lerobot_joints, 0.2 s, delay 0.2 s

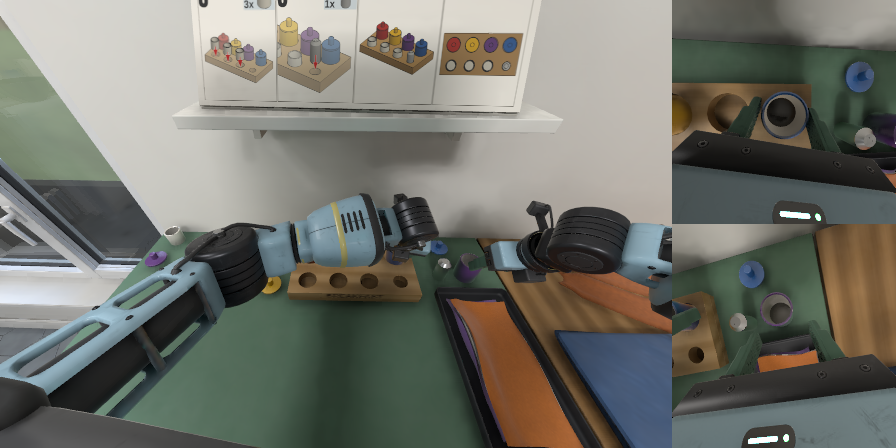R joints 126 60 -110 115 67 -60 56, 550 -290 100, 46 5 -89, 11 -99 0, 66. L joints 99 -4 -81 68 -135 82 -113, 603 -91 59, 46 -4 -88, -9 -100 0, 62. Torso joints 414. Base. Head 8 42. Camera 193 12 508, 74 10 -67, 14 -99 0
{"right_j1.pos": 126.2, "right_j2.pos": 59.6, "right_j3.pos": -110.4, "right_j4.pos": 114.5, "right_j5.pos": 66.6, "right_j6.pos": -60.3, "right_j7.pos": 56.4, "right_grip.pos": 60, "left_j1.pos": 99.3, "left_j2.pos": -4.1, "left_j3.pos": -81.1, "left_j4.pos": 68.5, "left_j5.pos": -134.5, "left_j6.pos": 81.5, "left_j7.pos": -113.3, "left_grip.pos": 56, "t1.pos": 414.3, "forward.pos": 0.0, "left.pos": 0.0, "turn_left.pos": 0.0, "pan.pos": 8.0, "tilt.pos": 42.0}

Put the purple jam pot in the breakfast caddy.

{"right_j1.pos": 126.2, "right_j2.pos": 59.6, "right_j3.pos": -110.4, "right_j4.pos": 114.5, "right_j5.pos": 66.6, "right_j6.pos": -60.3, "right_j7.pos": 56.4, "right_grip.pos": 60, "left_j1.pos": 101.5, "left_j2.pos": -3.1, "left_j3.pos": -79.9, "left_j4.pos": 72.8, "left_j5.pos": -132.8, "left_j6.pos": 85.4, "left_j7.pos": -111.9, "left_grip.pos": 56, "t1.pos": 414.3, "forward.pos": -0.1, "left.pos": -0.1, "turn_left.pos": 0.0, "pan.pos": 8.1, "tilt.pos": 42.0}
